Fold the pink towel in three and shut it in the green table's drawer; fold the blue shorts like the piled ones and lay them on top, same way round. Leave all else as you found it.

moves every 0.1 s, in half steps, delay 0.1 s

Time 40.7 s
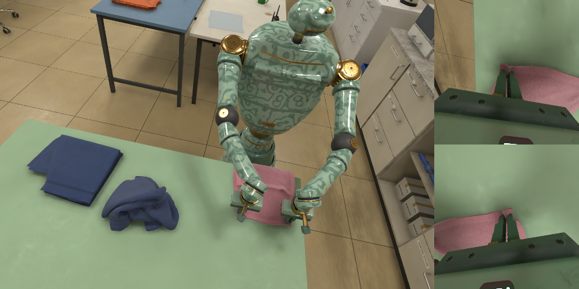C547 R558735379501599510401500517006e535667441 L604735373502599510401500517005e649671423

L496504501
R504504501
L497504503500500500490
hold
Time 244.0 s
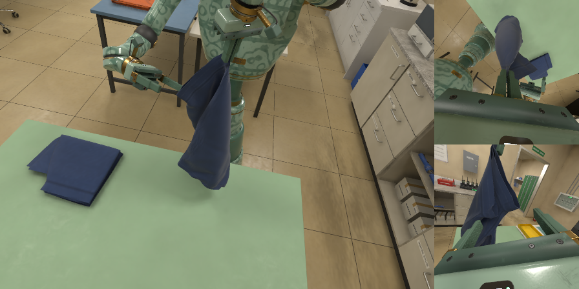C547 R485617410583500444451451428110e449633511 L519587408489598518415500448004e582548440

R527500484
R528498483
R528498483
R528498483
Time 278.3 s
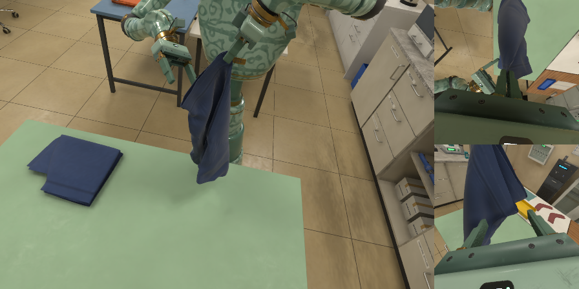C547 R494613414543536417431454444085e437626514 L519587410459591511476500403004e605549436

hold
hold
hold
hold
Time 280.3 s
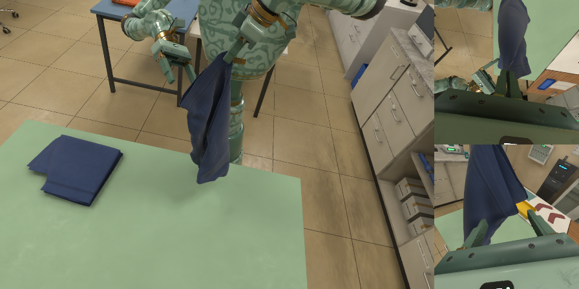C547 R494613414543536417431454444085e437626514 L519587410459591511476500403004e605549436

hold
hold
hold
hold
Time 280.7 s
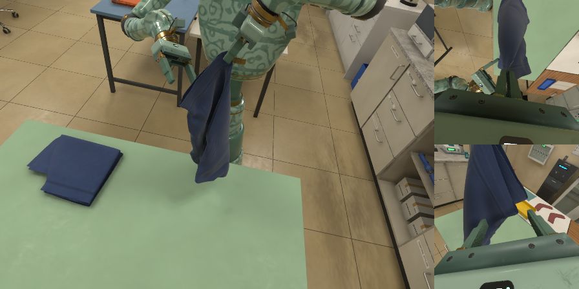C547 R494613414543536417431454444085e437626514 L519587410459591511476500403004e605549436

R499490502506492498497
R496480501510484497496
R494474502512480499500e466458477
R494474502512480497500e470458477
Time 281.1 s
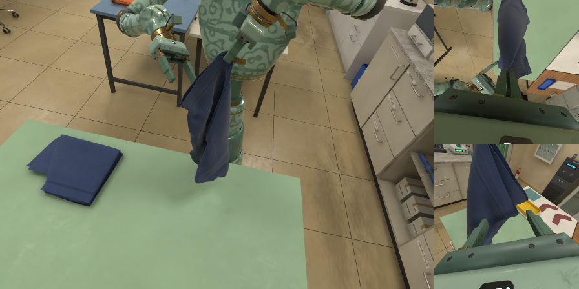C547 R493610414550539423435457437081e433622512 L519587410459591510476500403004e605549436

R494474502512480497500e473458479
R495474504512480497496
R495474504512480497500
R494474502512480497500
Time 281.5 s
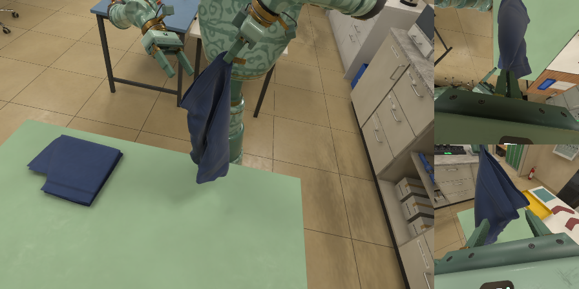C547 R492605414561544434445465425077e428613508 L519587410459591510476500403004e605549436

R494474502512480497500
R496474501512480497497
R500478500512480499500
R505482494512480499500
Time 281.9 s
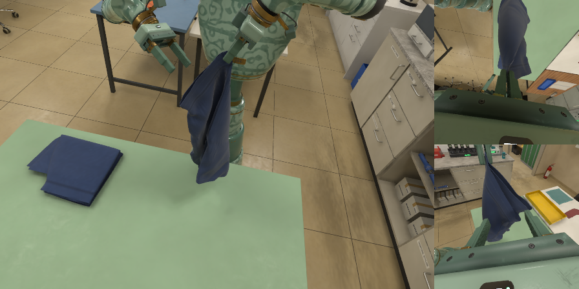C547 R491599414571548448456473414074e425606502 L519587410459591510476500403004e605549436

R506486492512480497500
R506486492512480497500
R506486492512480497500
R506484492512480497497
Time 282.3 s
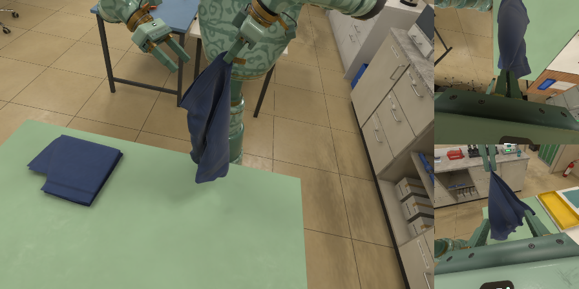C547 R492596412579550464469482407074e427602494 L519587409459591510476500403004e605549436

R507484494512482497500
R506484492512482499500
R506486492512480499500
R506486492512480497500
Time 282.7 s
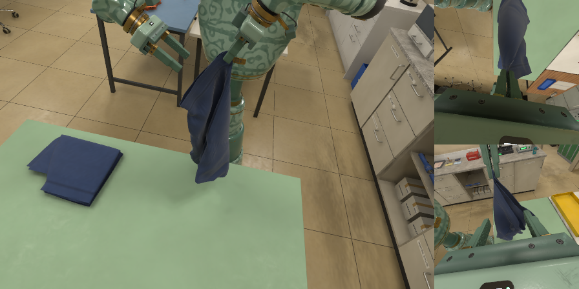C547 R493593410584551481483491402071e431597485 L519587410459591510476500403004e605549436

R506486492512482497500
R504486493510482499500
R503490497506488500500
hold
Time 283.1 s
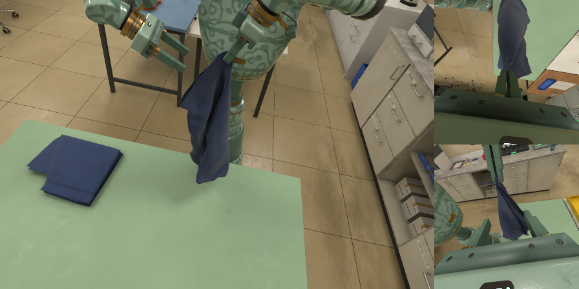C547 R493591408586550497497499400071e436591477 L519587409459591510476500403004e605549436

hold
L501496502
hold
hold
hold
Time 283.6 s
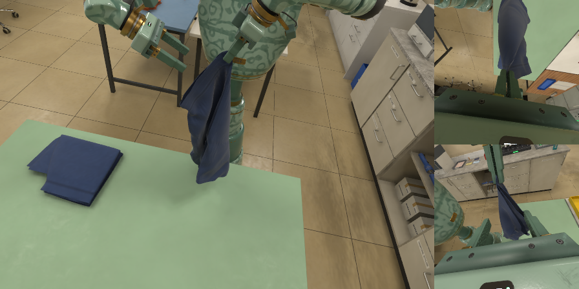C547 R494591408586550497497500400071e437590476 L519587409459591511476500403004e605549436

R501500502
hold
R501500502
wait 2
R504500501500500500496
R509500502
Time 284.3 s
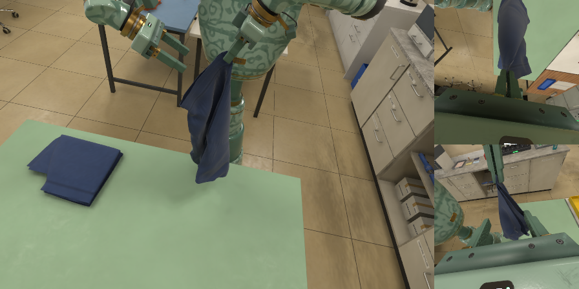C547 R494591408586551497497500400071e437590476 L519587409459591511476500403004e605549436

R511500501
R511498501
R513498500
R513500502
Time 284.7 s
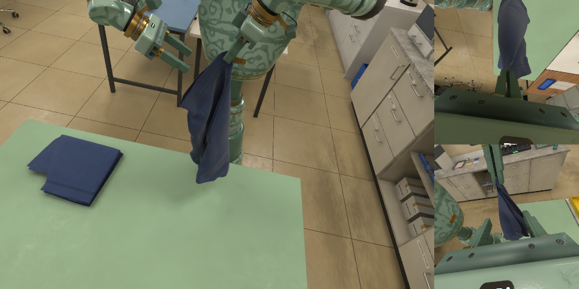C547 R496591408586550497497500400067e437591475 L519587409459591511476500403004e605549436

R511500503500500500497
R511500503
R513500500
R513500500
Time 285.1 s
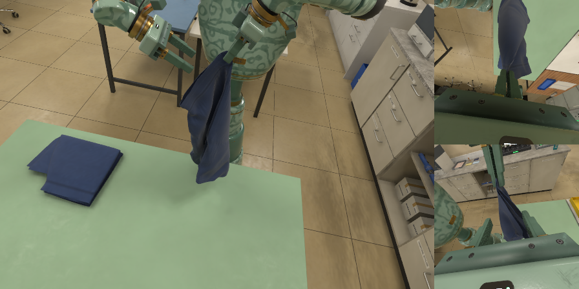C547 R498591408586550497497500400064e438591475 L519587409459591511476500403004e605549436

R513498500
R511498503
R511500503
R511500503
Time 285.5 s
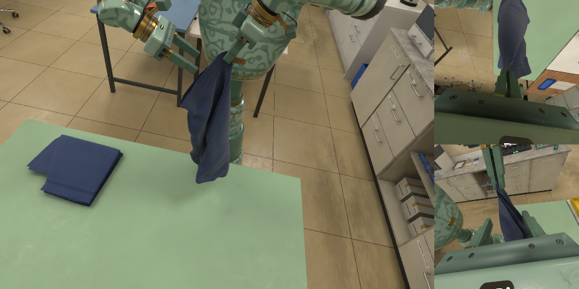C547 R501591408586551497497500400064e439591474 L519587409459591511476500403004e605549436

R511502501
R511504501
R511504501
R511504501
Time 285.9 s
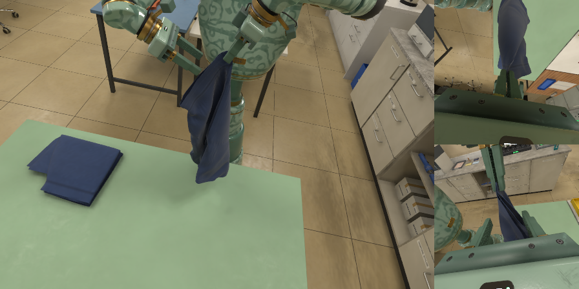C547 R503592408586550497497500400064e440592474 L519587409459591511476500403004e605549436

R511504503
R511506503
R511506501
R511504501
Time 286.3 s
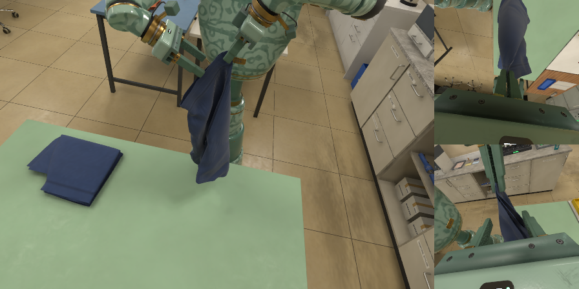C547 R505593408586550497497500400064e441593474 L519587409459591511476500403004e605549436

R511504501
R511504501
R511504501
R511504501
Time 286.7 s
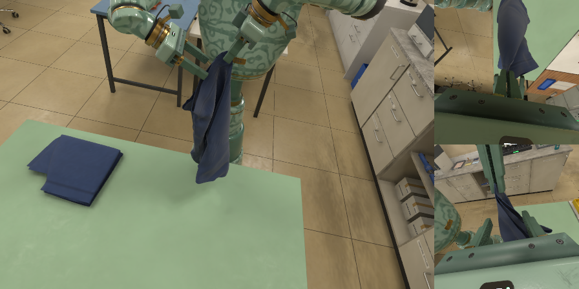C547 R508594408586550497497500400064e442594473 L519587409459591511476500403004e605549436

R511504503
R511504503
R511504501
R509506502
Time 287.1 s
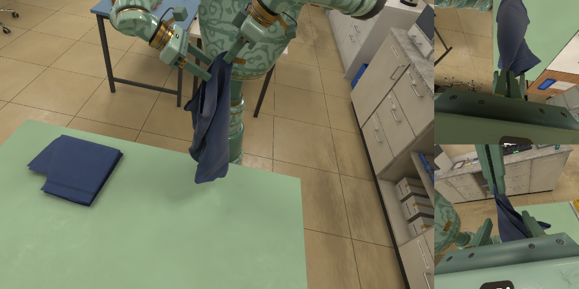C547 R510596408586550497497500400064e443595473 L519587409459591511476500403004e605549436

R509506502
R511504501
R511504501
R511504503
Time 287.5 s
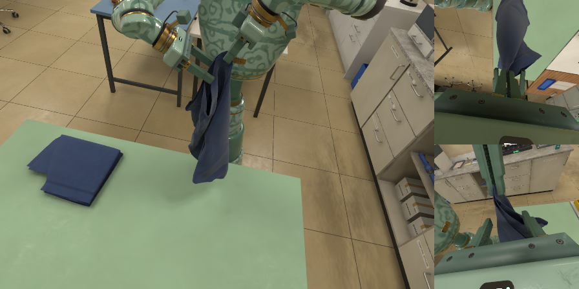C547 R512597408586550497497500400064e444596473 L519587409459591511476500403004e605549436

R511504503
R511504501
R511504501
R507504502500500500488
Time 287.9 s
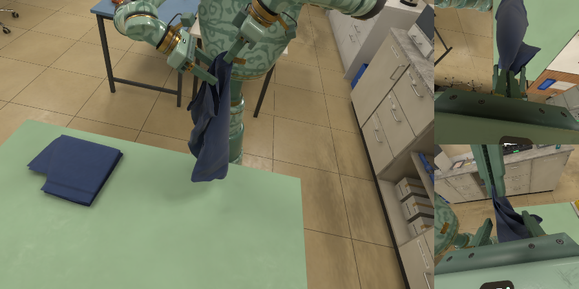C547 R514598408586550497497500400064e445597472 L519587409459591511476500403004e605549436

R503502503
R501502504500500500484
R499502504
R499502504500500500490
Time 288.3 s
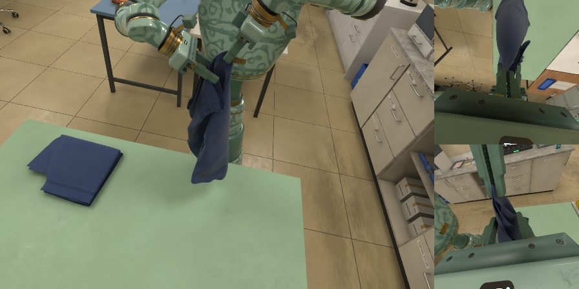C547 R515599408586550497497500400040e445598472 L519587409459591511476500403004e605549436

R500500506500500500490
R500500506500500500490
R499502504500500500490
R499504502500500500493
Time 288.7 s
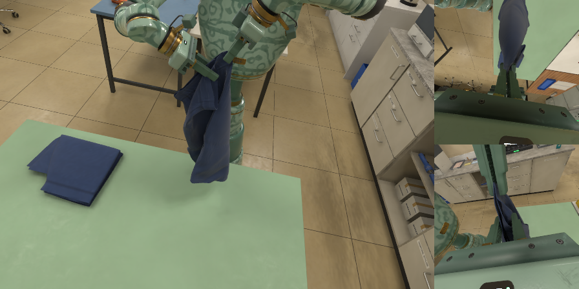C547 R515599409586550497497500400021e444598473 L519587409459591511476500403004e605549436

R497506503500502500500
R493508504
R491508505500502500500
R491510505500502500500
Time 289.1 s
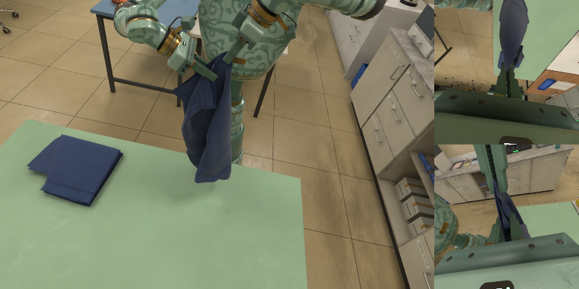C547 R514600409587550497496500400015e444599474 L519587409459591511476500403004e605549436

R491512505500504500500
R490512503
R490510503
R491510505500502500500
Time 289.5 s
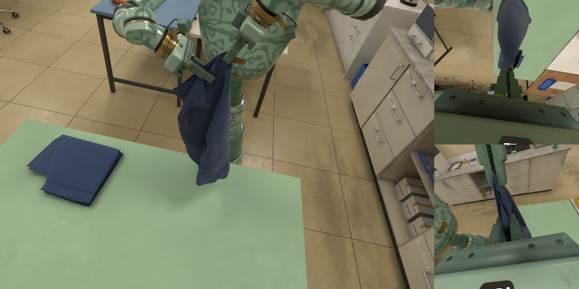C547 R512602410587550495494500400014e442601476 L519587410459591511476500403004e605550436

R491510505
R491510505501502502500
R491510505501504502500
R493510504
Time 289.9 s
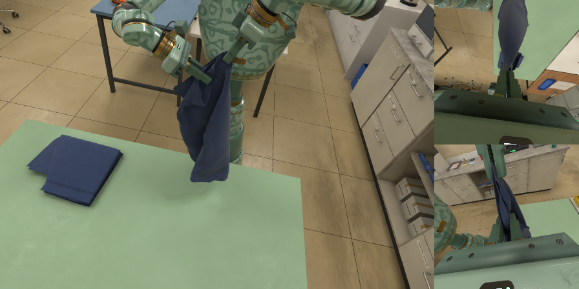C547 R511604410586550494492500400014e441602477 L519587409459591511476500403004e605549436

R493508504500502500500
R493508504500502500500
R490510503500502500500
R490510503500502500500
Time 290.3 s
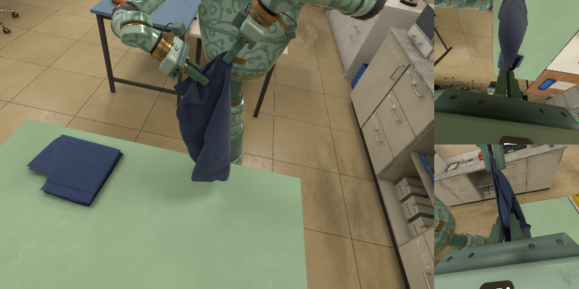C547 R509606411586550492491500400014e440603479 L519587409459591511476500403004e605549436

R491510505
R493510504500502500500
R495506504
R499502502500502500503
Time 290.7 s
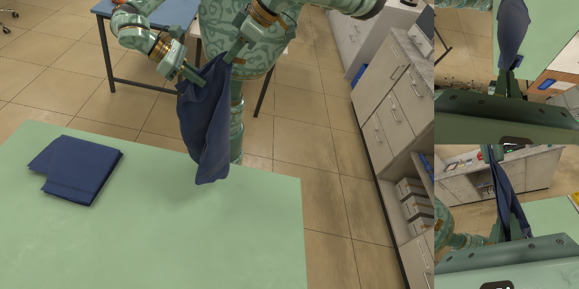C547 R507608411586550491489500401014e439604481 L519587409459591511476500403004e605549436

hold
R501498502
R501498502501500502497
hold
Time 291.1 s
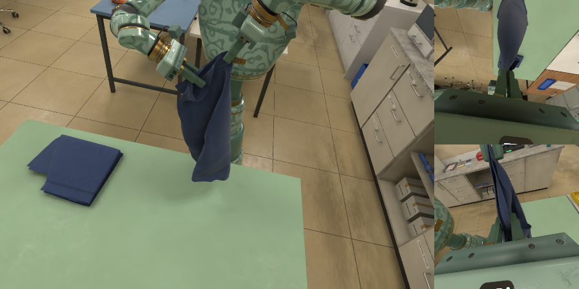C547 R507608411586550490488500401017e439604481 L519587409459591510476500403004e605549436

hold
hold
hold
hold
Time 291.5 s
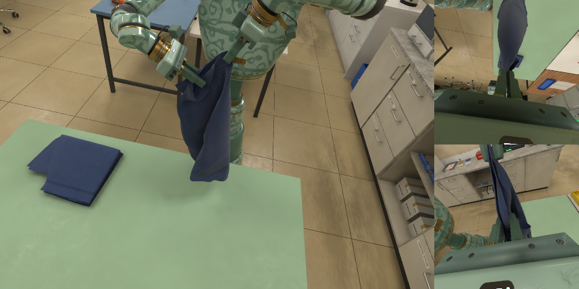C547 R507608411586550490488500401014e439604481 L519587409459591510476500403004e605549436

hold
hold
hold
hold
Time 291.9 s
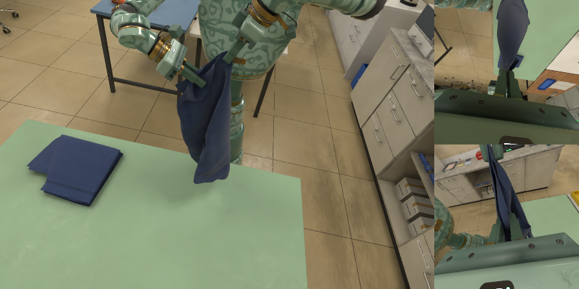C547 R507608411586550490488500401014e439604481 L519587409459591511476500403004e605549436

hold
hold
hold
hold
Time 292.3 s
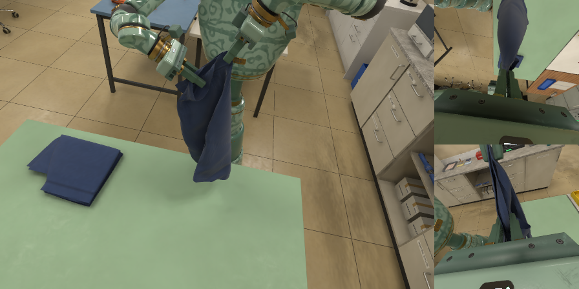C547 R507608411586550490488500401014e439604481 L519587409459591511476500403004e605549436

hold
hold
hold
hold
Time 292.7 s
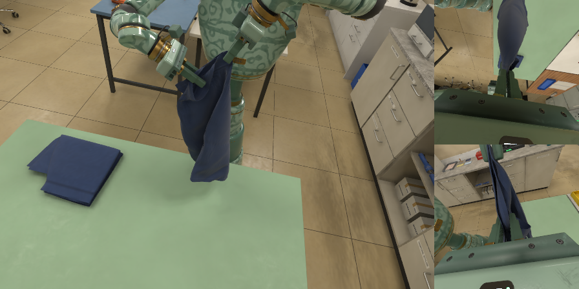C547 R507608411586550490488500401014e439604481 L519587409459591511476500403004e605549436

hold
hold
hold
hold
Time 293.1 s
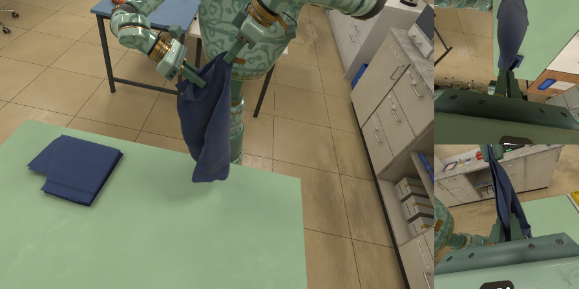C547 R507608411586550490488500401014e439604481 L519587409459591511476500403004e605549436

hold
hold
hold
hold
hold
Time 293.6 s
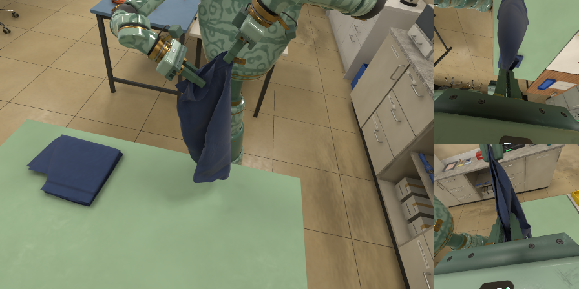C547 R507608411586550490488500401014e439604481 L519587409459591511476500403004e605549436

hold
hold
hold
hold
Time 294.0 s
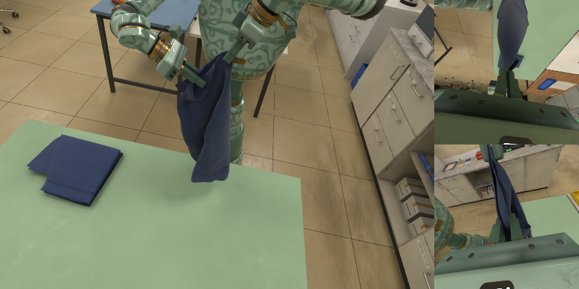C547 R507608411586550490488500401014e439604481 L519587409459591511476500403004e605549436

hold
R499500502
R497504503
R495508504499502498500
R492510502
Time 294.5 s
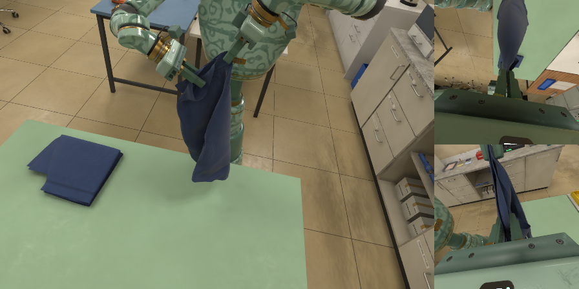C547 R507609411586550490488500401014e439604482 L519587409459591511476500403004e605549436

R493510504500502500500
R493510504
R493510504499502502500
R493508504498502501500
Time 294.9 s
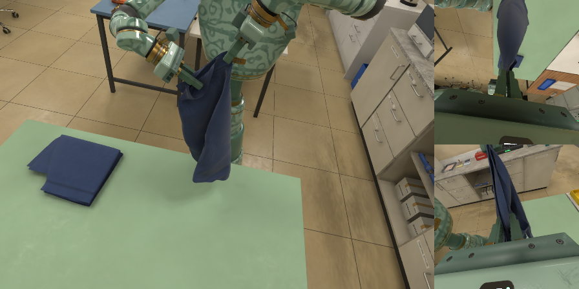C547 R505611412586550489487500401014e438606483 L519587409459591511476500403004e605549436

R495508504500502500500
R495510504500502500500
R493510504500502500500
R493510504500502500500
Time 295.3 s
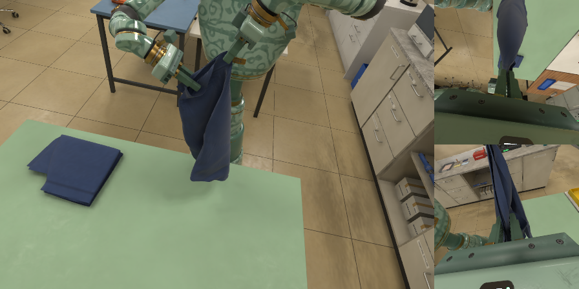C547 R504613412586550487485500401015e437607485 L519587409459591511476500403004e605549436

R493510504500502500500
R493510504500502500500
R495508504500504500500
R495508504
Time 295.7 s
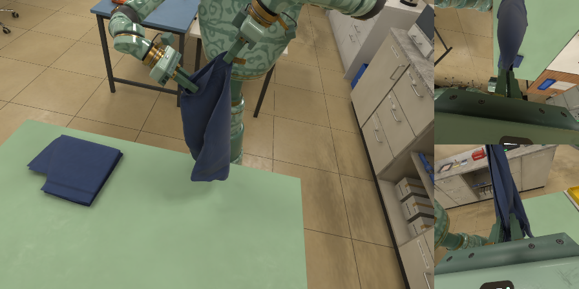C547 R503615413586549486484500401015e436608487 L519587409459591511476500403004e605549436

R493510504
R502496501 L501498502
R504492499
hold
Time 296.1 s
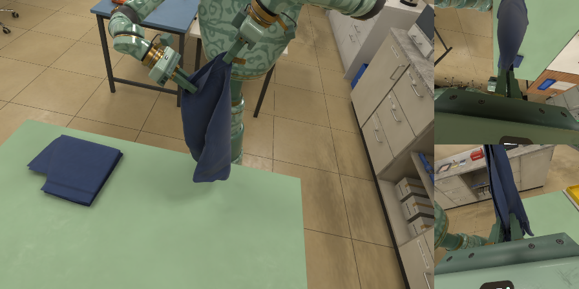C547 R502615413585550485482500402014e436608488 L519587410459591510476500403004e605550436

hold
hold
hold
hold
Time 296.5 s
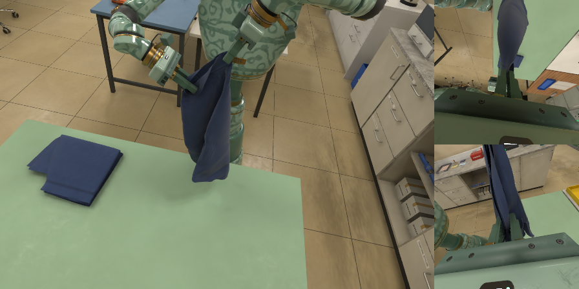C547 R502615413585550485482500402014e436608488 L519587410459591510476500403004e605550436

hold
hold
hold
hold
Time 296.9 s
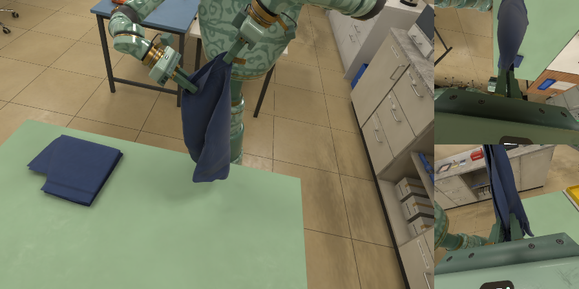C547 R502615413585550485483500402014e436608488 L519587410459591511476500403004e605550436

hold
hold
R501500502500500500493
R501500502500500500493
R501498502500500500493
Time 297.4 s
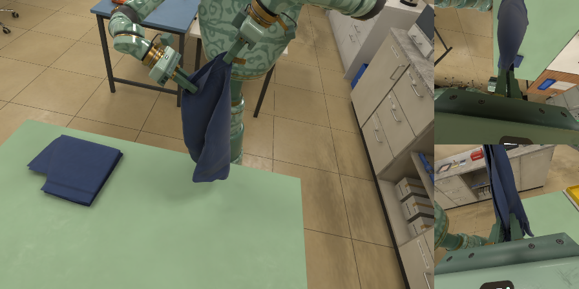C547 R502615413586550485483500402007e436608488 L519587410459591511476500403004e605550436

hold
hold
hold
hold
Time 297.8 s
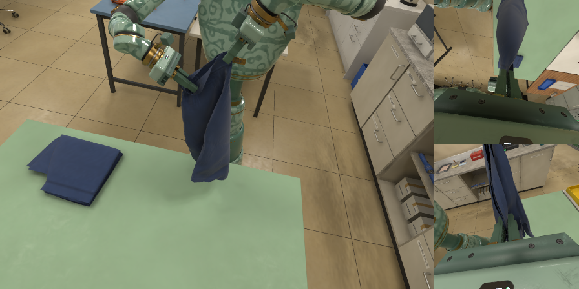C547 R502615413586550485483500402007e436608488 L519587410459591511476500403004e605550436

hold
hold
hold
hold
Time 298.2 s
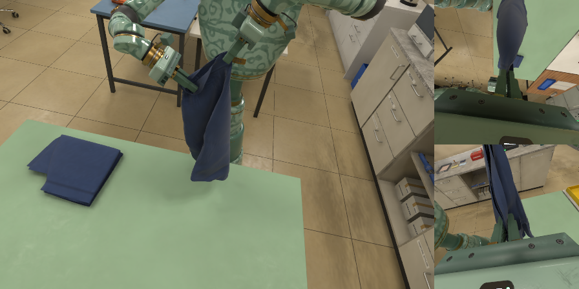C547 R502615413586550485483500402007e436608488 L519587410459591511476500403004e605550436

hold
hold
hold
hold
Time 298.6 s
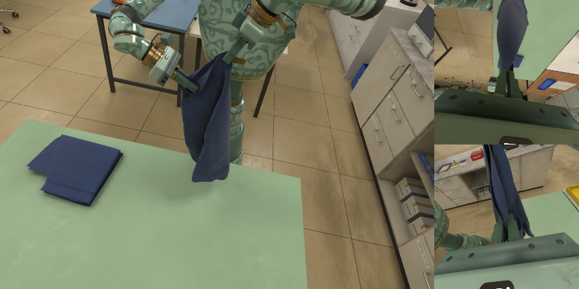C547 R502615413586550485483500402007e436608488 L519587410459591511476500403004e605550436

hold
hold
hold
hold
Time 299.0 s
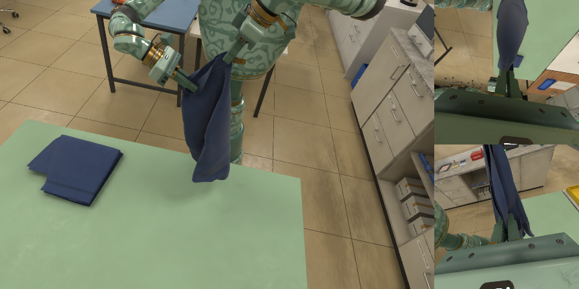C547 R502615413586550485483500402007e436608488 L519587410459591511476500403004e605550436

hold
hold
hold
hold
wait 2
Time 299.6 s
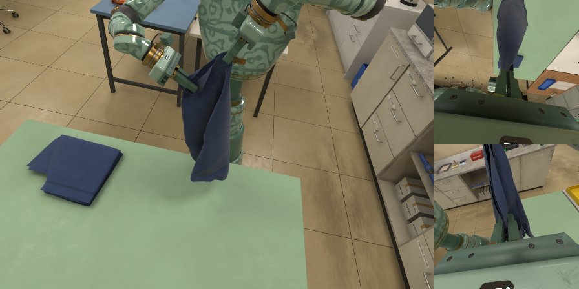C547 R502615413586550485483500402007e436608488 L519587410459591511476500403004e605550436

hold
hold
hold
hold
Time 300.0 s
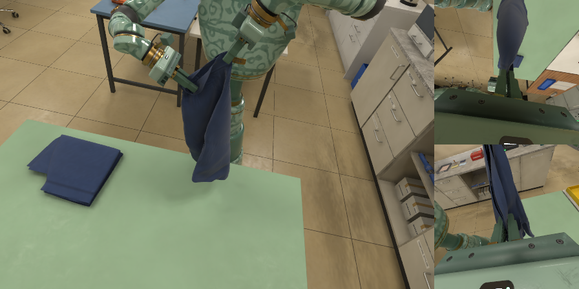C547 R502615413586550485483500402007e436608488 L519587410459591511476500403004e605550436

hold
hold
hold
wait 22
R496496501501500504500 L501496502501500502500
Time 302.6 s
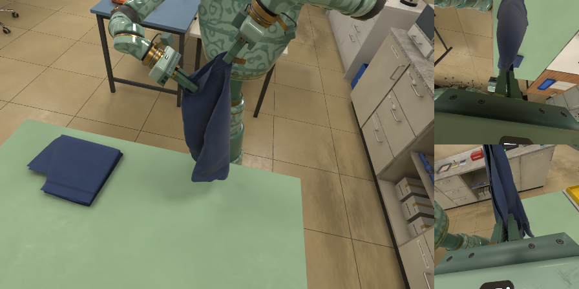C547 R502615413586550485483500402007e436608488 L519587410459591511476500403004e605550436

R492494502501500510500 L501496502501500504500
R490492503501500512500 L502498501502498506500
R488492503501500512500 L502498501502498506500
R488490503502500514500 L501498502502500506500
